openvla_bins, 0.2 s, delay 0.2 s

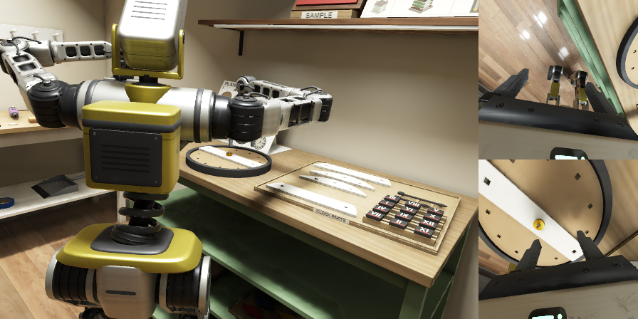R 9 -59 1244, -8 95 29, 97 1 22, 70. L -376 -142 1114, -8 95 29, 100 8 2, 110. Base. Camera 388, 8 -95 -29

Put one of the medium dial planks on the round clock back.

163 134 117 128 112 123 163 128 128 128 128 128 128 255 128 128 128
